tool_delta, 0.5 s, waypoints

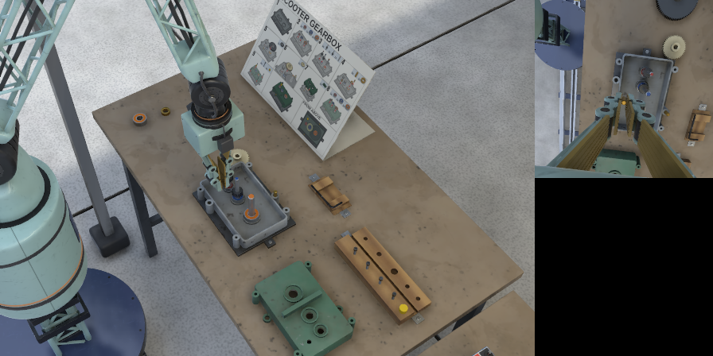R -116 1388 1047, 2 100 -1, 84 -1 55, 8. Camera 1547, 0 80 60, 100 0 0

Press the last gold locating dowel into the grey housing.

R527476550502502500492
